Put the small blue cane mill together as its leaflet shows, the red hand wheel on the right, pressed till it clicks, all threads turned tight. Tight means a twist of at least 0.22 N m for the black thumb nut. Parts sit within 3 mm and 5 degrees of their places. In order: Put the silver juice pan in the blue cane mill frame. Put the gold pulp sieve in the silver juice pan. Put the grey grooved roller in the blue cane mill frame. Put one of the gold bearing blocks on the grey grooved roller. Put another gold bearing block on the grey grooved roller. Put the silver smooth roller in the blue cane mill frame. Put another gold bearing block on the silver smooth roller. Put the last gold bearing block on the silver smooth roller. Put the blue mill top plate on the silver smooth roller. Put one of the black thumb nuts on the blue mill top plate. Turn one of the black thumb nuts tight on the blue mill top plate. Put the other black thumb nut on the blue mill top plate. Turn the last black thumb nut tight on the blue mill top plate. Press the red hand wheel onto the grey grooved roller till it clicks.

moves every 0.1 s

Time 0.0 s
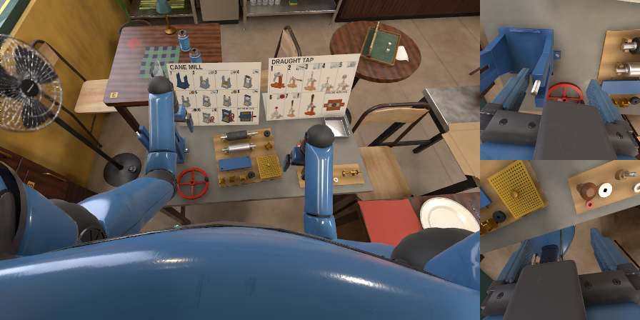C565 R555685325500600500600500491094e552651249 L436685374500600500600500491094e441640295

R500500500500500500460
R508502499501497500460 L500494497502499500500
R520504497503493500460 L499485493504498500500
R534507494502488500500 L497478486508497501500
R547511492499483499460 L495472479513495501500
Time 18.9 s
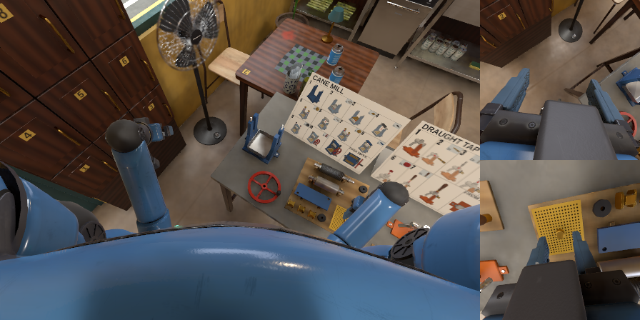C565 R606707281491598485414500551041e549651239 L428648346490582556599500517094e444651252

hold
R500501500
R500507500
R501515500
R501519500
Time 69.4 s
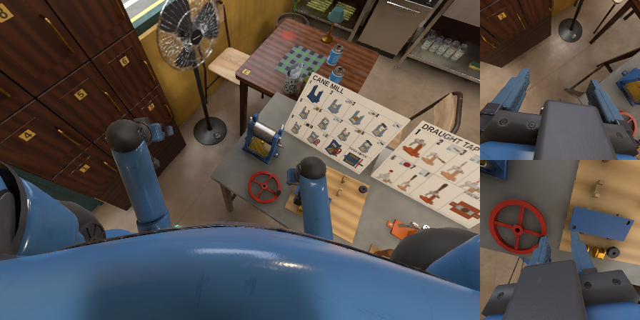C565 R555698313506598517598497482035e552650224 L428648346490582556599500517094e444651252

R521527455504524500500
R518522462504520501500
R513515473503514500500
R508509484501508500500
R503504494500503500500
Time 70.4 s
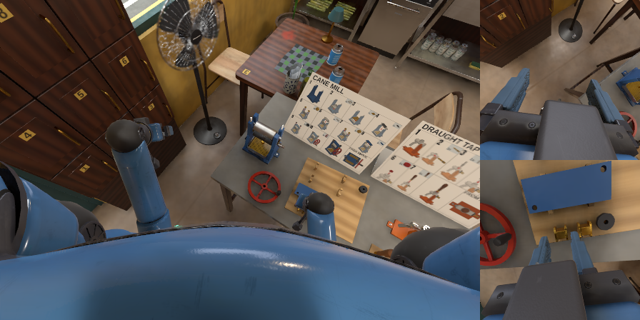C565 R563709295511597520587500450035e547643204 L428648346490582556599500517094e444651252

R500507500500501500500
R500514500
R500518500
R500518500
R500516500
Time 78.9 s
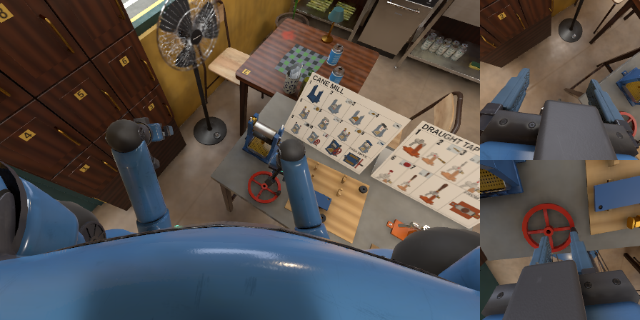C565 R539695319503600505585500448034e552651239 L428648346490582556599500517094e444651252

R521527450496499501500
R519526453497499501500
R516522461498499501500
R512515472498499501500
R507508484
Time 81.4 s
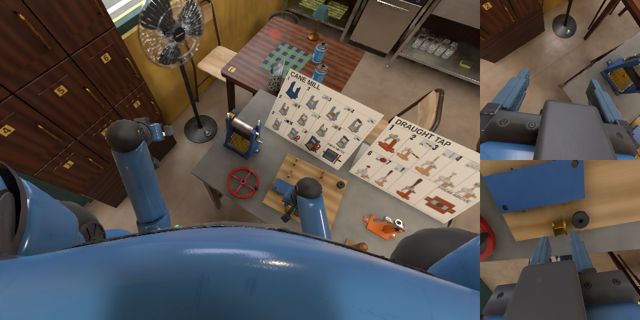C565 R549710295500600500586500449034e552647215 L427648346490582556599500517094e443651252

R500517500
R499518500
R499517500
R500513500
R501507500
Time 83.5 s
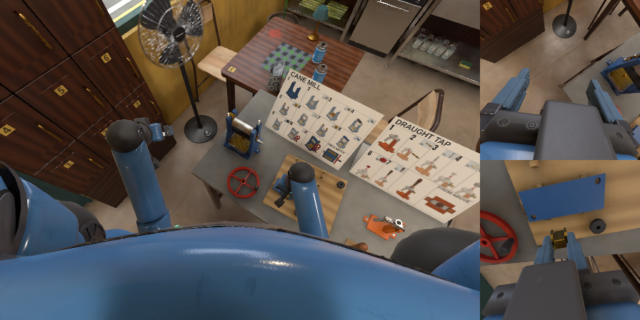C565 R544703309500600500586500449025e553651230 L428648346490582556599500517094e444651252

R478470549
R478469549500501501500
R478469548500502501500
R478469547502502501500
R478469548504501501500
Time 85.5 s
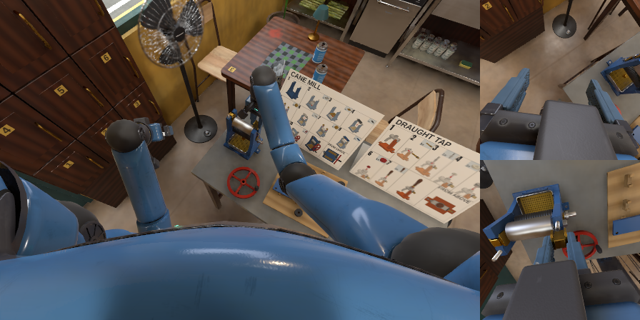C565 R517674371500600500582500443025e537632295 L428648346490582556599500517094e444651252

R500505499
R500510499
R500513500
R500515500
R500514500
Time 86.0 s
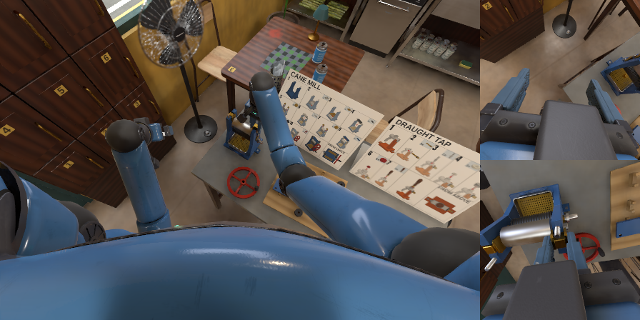C565 R516680371500600500581500442025e537633294 L428648346490582556599500517094e444651252

R500511500
R500506499
hold
hold
R500500500499500500510
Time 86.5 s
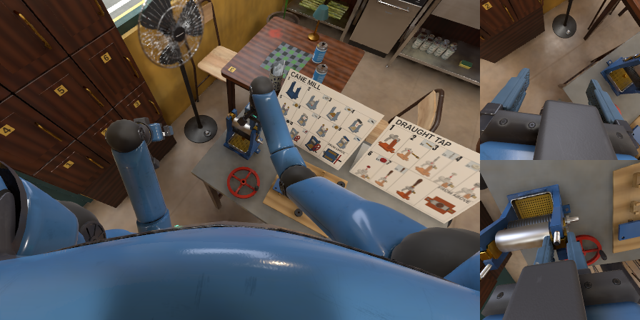C565 R517683371500600500581500442025e537633294 L428648346490582556599500517094e444651252

R500500500499500500509
hold
hold
hold
hold
R500493499
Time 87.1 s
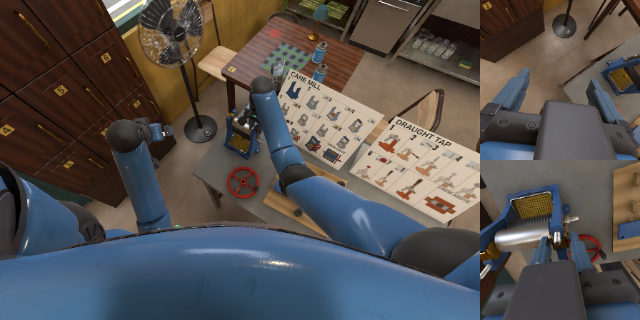C565 R517683371500600500581500442034e537633294 L428648346490582556599500517094e444651252

R501481499500499500500
R506474492502493500539
R514475479505482500500
R522490467504473500500
R528513460500467499500
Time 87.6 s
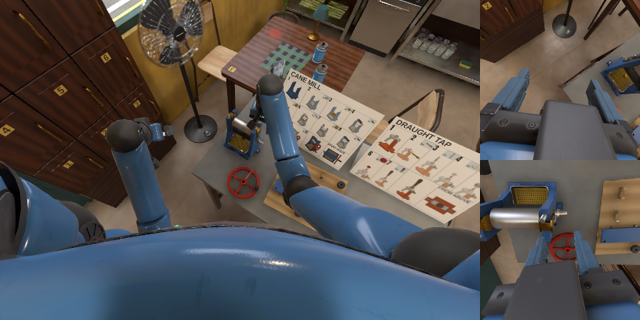C565 R521673364499600505591503459045e541639285 L428649346490582556599500517094e444651252

R530529457497465498500
R530534458496465498500
R529534459497465499500
R528534458498465499500
R528533458499465499500
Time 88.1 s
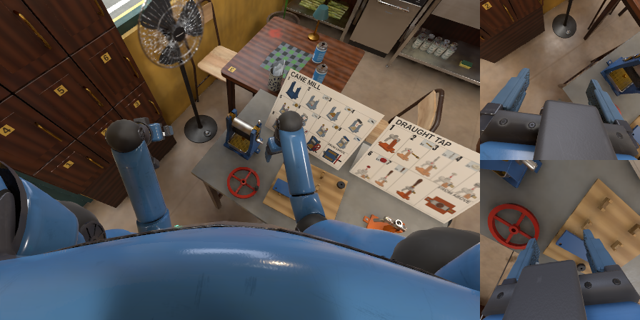C565 R538691339500600500595500531073e549649261 L428648346490582556599500517094e444651252

R529532458500465500500
R528531460500466500500
R526530462500468499500
R521526469500473499500
R515518478500481500500
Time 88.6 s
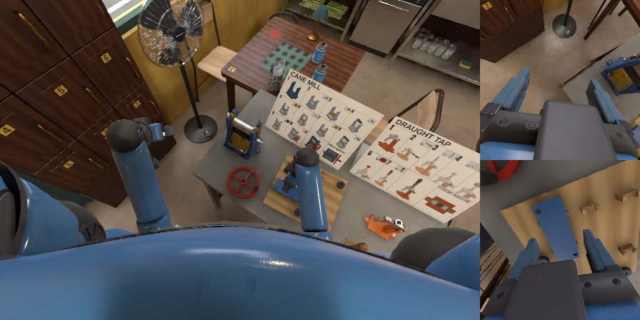C565 R552708318500600500560500580073e551651238 L428648346490582556599500517094e444651252

R509510487500489500500
R503504495500495500500
hold
hold
R501507500
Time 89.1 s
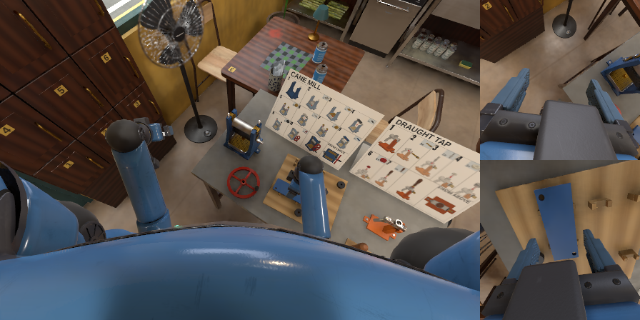C565 R554711314500600500551500586073e551651234 L428648346490582556599500517094e444651252

R501516500
R501520500
R501520500
R500518500
R500514500
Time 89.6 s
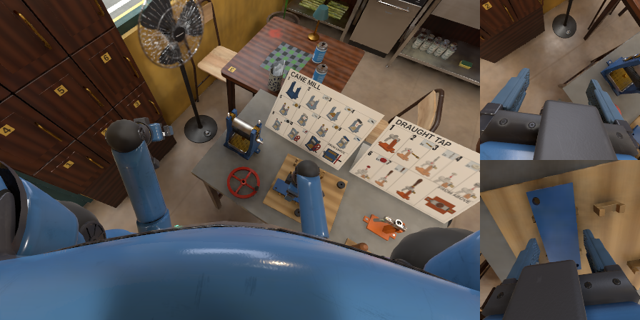C565 R555721314500600500551500586073e551651235 L428648346490582556599500517094e444651252

R500507500
R500502500
hold
R500500500500500499460
R500499500500500499460
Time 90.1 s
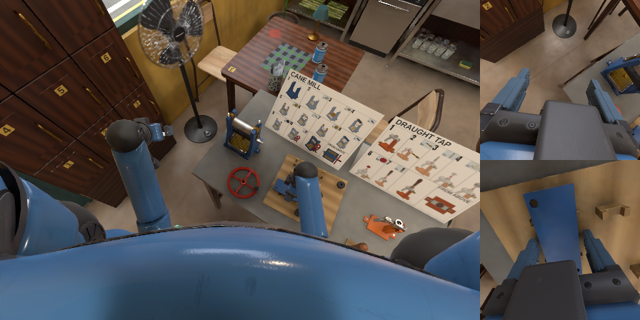C565 R555723314501600500551500586073e551651235 L428648346490582556599500517094e444651252

R500499500500500500460
hold
R500500499500500500460
R500500500500500500490
R500500500500500500490
R500500500500500500490
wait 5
R499488500
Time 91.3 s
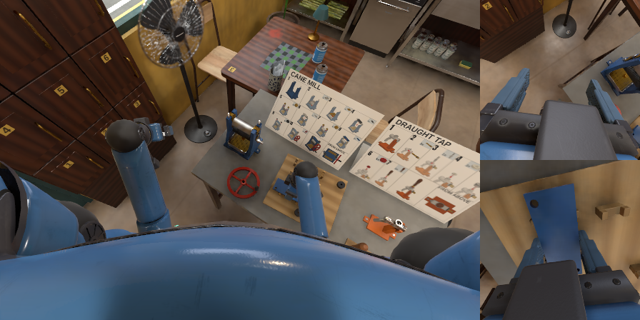C565 R555723314500600500551500586058e551651235 L428648346490582556599500517094e444651252

R498474503
R492461512
R484453519500501500500
R477454528
R472459536500501500500
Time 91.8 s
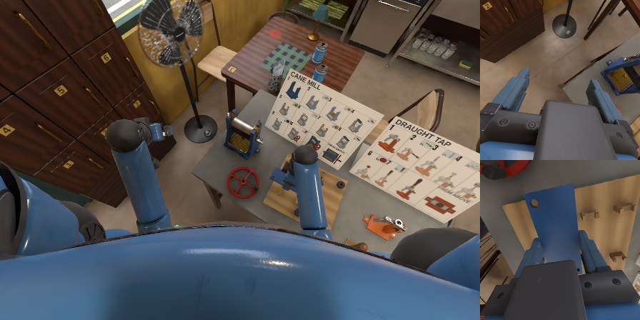C565 R548703322501600500552500585058e551651243 L428648346490582556599500517094e444651252

R469461539
R469461538501501501500
R470461538503502501500
R470461537505502501500
R470461536507501502500
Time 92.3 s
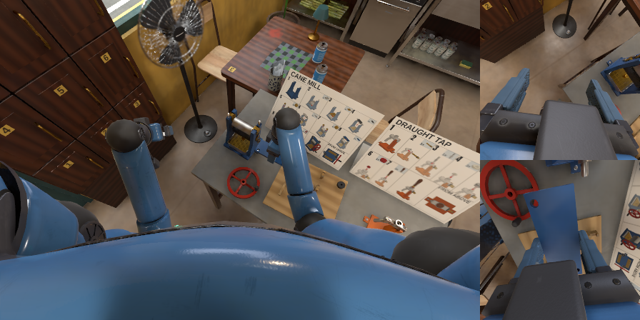C565 R532682343500600503555497584058e547648266 L428648346490582556599500517094e444651252

R470462536509501503500
R470462537508501503500
R470461537507501503500
R470461537506501503500
R471464536503501502500
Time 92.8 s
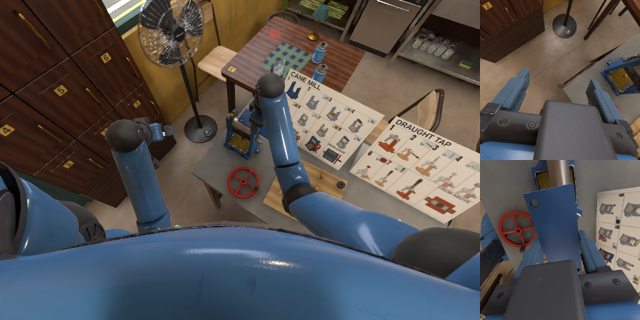C565 R516662365495598517557489582058e538639285 L428648346490582556599500517094e444651252

R473477533496501499500
R476491530489501497500
R479503525488501497500
R487523515492501497500
R496539505496500498500
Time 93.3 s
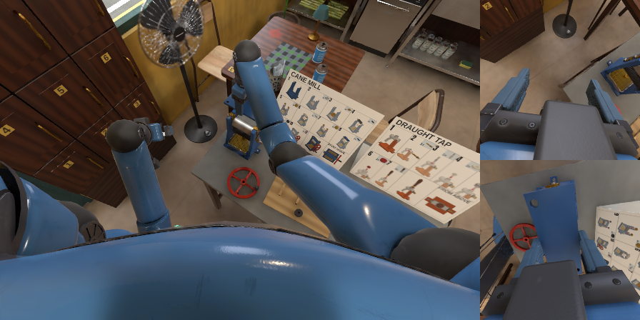C565 R504661380500600501558499581058e530621305 L428649345490582556599500517094e444651251

R500535500498500500500
R501521498
R502509498
hold
hold
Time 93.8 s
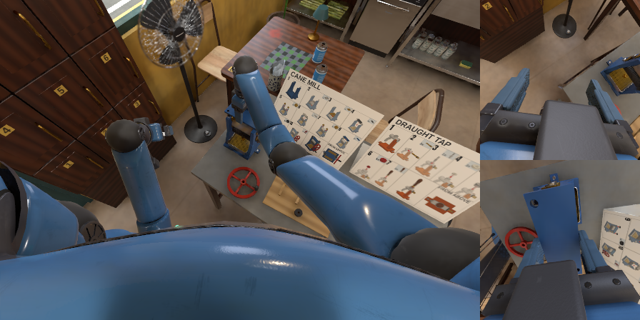C565 R503673380500600500558500581058e529621305 L428648346490582556599500517094e444651252

hold
hold
hold
R500497498
hold
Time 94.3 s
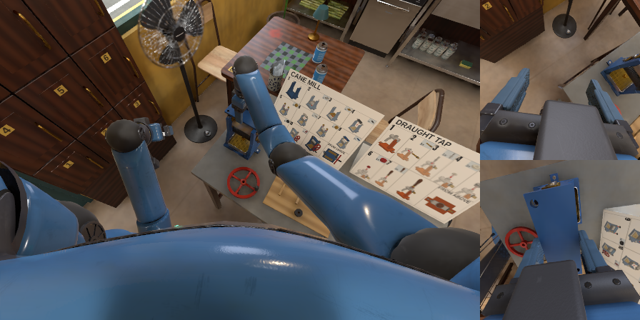C565 R504672380500600500558500581058e530621305 L428648346490582556599500517094e444651252

hold
hold
R500499500
R501501500
R501504499
R501508499
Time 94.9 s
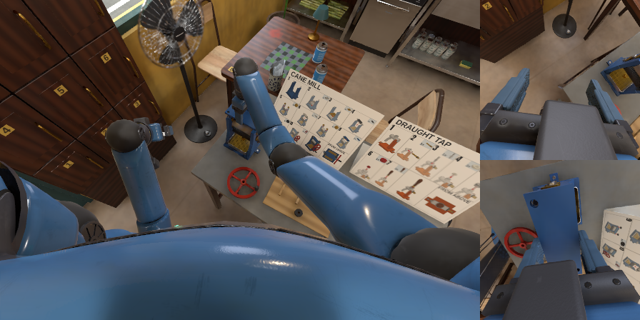C565 R504674380500600500558500581058e530622304 L428648346490582556599500517094e444651252

R500510499
R500510499
R500509499
R500509499501500500512
R500505499
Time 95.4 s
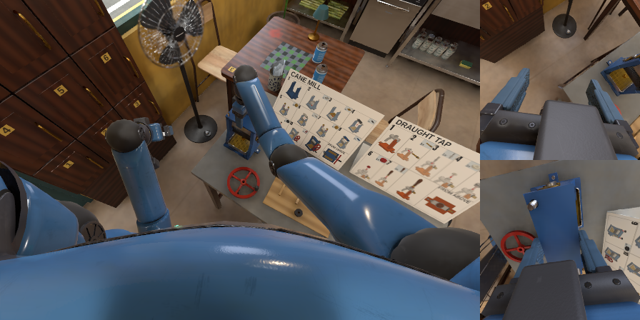C565 R504680380500600500558500581058e530622304 L428648346490582556599500517094e444651252

hold
hold
hold
hold
hold
R501488500
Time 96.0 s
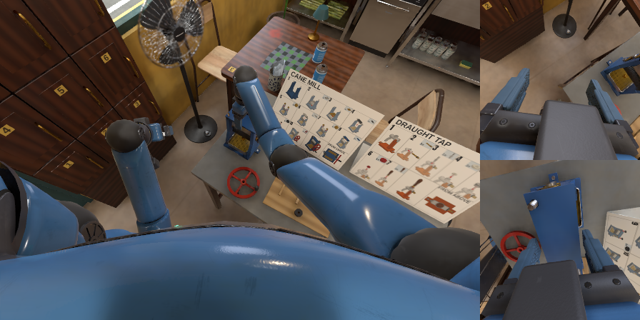C565 R504680380500600500558500581070e530622304 L428649346490582556599500517094e444651252

R502475498500500500476
R507466488500503500500
R514467477500507500500
R523486466502511501500
R529509457504513502500
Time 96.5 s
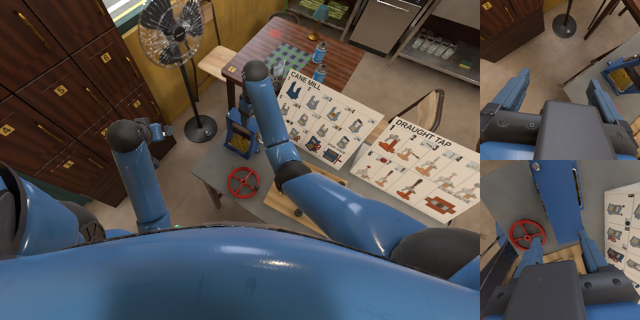C565 R512668368499600504568498573053e534631296 L428649346490582556599500517094e444651252

R531522453504513502500
R531525454501514501500
R530527455498514500500
R529528455497514499500
R529527455496514499500
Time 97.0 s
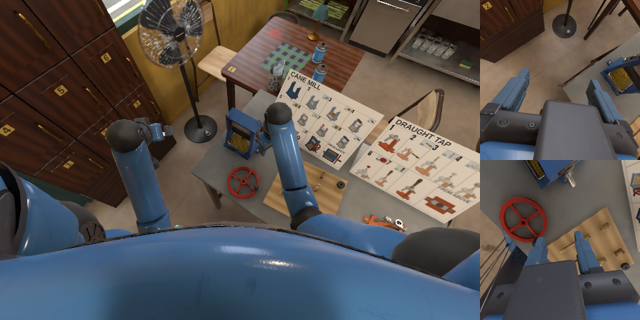C565 R528682342499600504585498553046e545647268 L428648346490582556599500517094e444651252

R529526456495513499500
R529526456496513499500
R529526455498513499500
R529526455500513500500
R529525456500514500500
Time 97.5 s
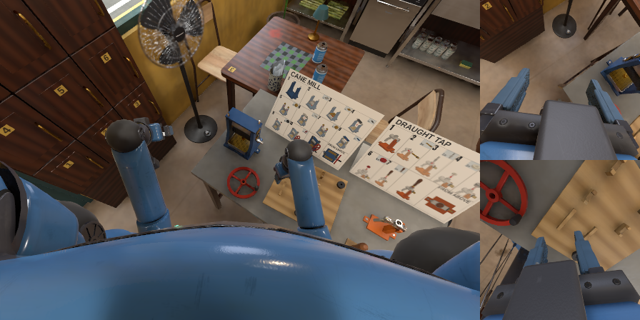C565 R543697317500600500596500530046e551651242 L428648346490582556599500517094e444651252

R529525456500514499500
R529525456500513499500
R528524458500512500500
R524522463500511500500
R518517472500509499500
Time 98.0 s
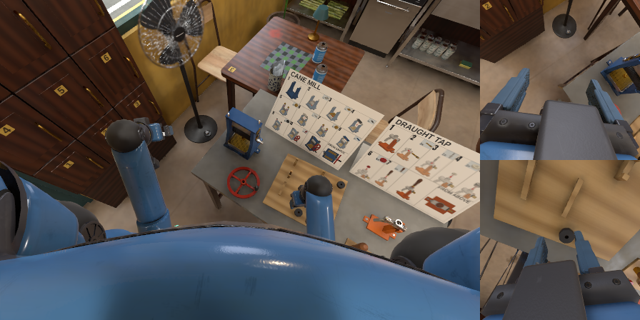C565 R558710295500600500600500506046e549648217 L428648346490582556599500517094e444651252

R512511481500506499500
R506505491
R502501498
hold
hold
hold
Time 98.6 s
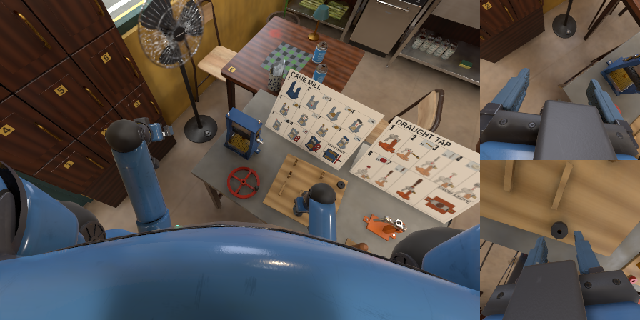C565 R560712291500600500600500503046e547646212 L428648346490582556599500517094e444651252

hold
R500500501
hold
hold
hold
R500507500
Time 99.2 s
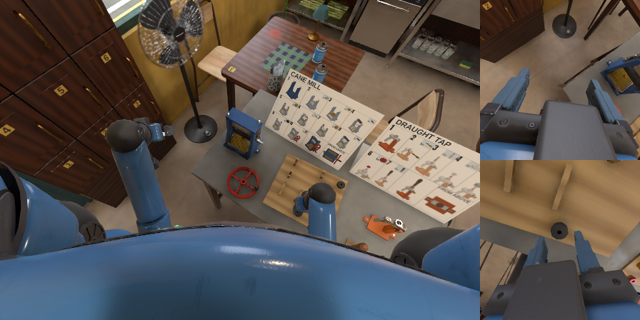C565 R560712291501600500600499503046e547647212 L428648346490582556599500517094e444651252

R500515499
R500518499
R500519500
R500517500
R499513500
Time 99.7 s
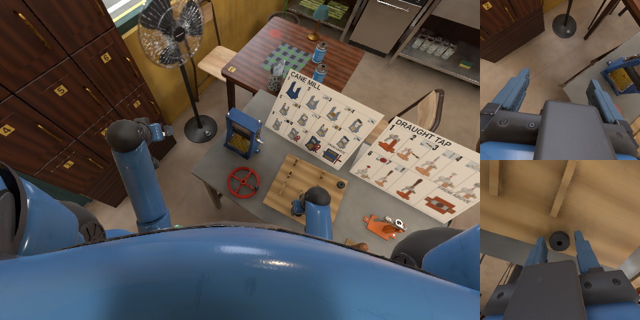C565 R560722291500600500600500503046e547647214 L428648346490582556599500517094e444651252

R499507500
hold
hold
R500499499499500500460
R500499499499500500460
R500500500500500500460
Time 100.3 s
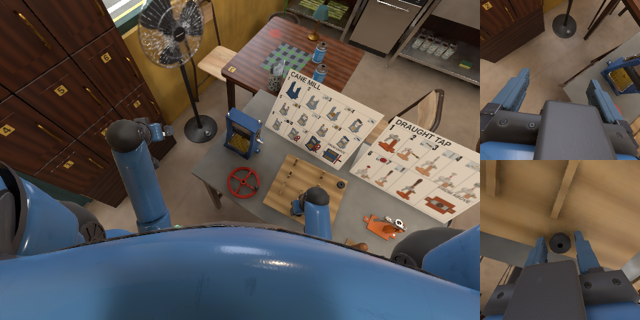C565 R560723291500600500600500503046e547647214 L428648346490582556599500517094e444651252

hold
hold
R500500500500500500464
hold
hold
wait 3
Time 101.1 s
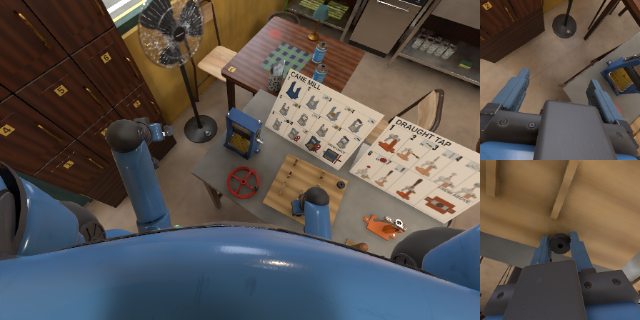C565 R560723291500600500600500503033e547647214 L428648346490582556599500517094e444651252

R499488502500498500500
R496476506500494500500
R487471516500484500500
R478471528500473501500
R472472536500466501500
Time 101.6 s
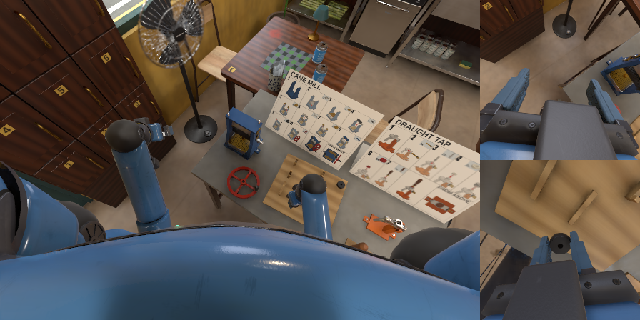C565 R553710301500600500594500533033e551648219 L428648346490582556599500517094e444651252

R469474539499463500500
R469475539499462500500
R469475539500462501500
R469476539500462501500
R469475538500462500500
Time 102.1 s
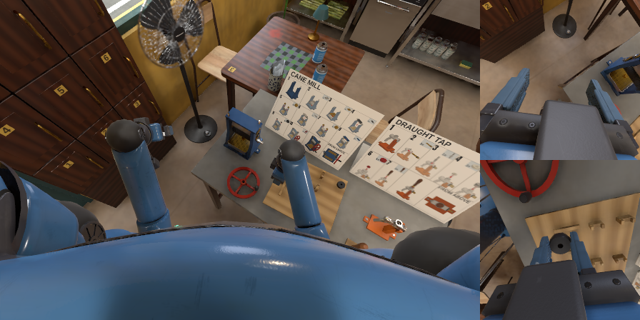C565 R536696323501600500547500588033e551651243 L428648346490582556599500517094e444651252

R469475538500462500500
R469475539500462501500
R469475539501462501500
R469475538502462501500
R470475538503462501500
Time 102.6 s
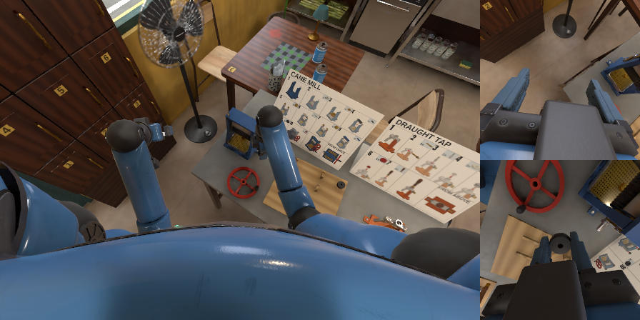C565 R519682344500600501475499597033e543647268 L428648346490582556599500517094e444651252

R470475539503462500500
R469475539502462500500
R469475538500462499500
R469475538499462499500
R469474539498462499500
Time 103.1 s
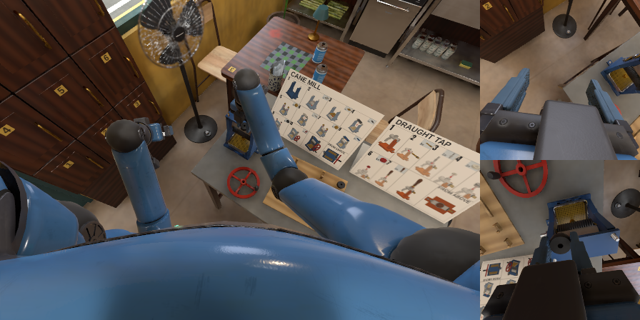C565 R502669367500600501416499554033e532633292 L428648346490582556599500517094e444651252

R469474539499462499500
R470477537500463500500
R474489533500467501500
R479503527501473501500
R488515515501485500500
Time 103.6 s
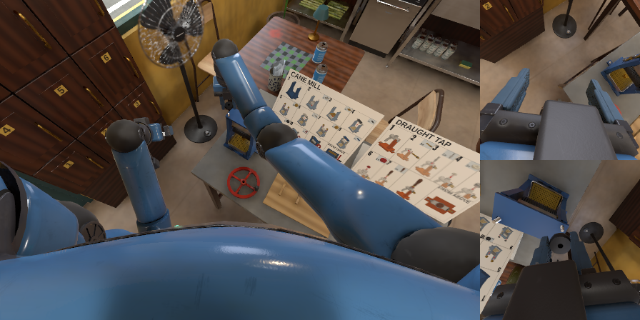C565 R488663385500600499400500496033e521609311 L428648346490582556599500517094e444651252

R496521504
R501519500
R502514499
R501507499
hold
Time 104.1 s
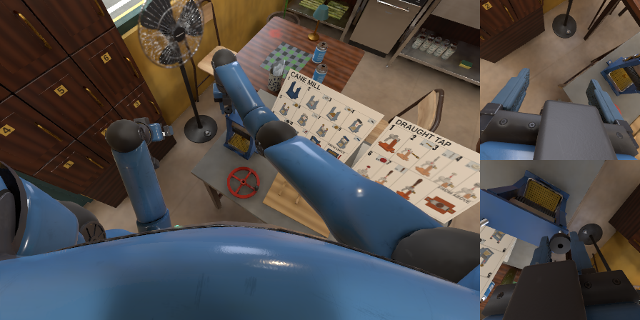C565 R488671385500600500400500495033e520608312 L428648346490582556599500517094e444651252

hold
R499504500
R499507500500499501500
R500507499
R501506499
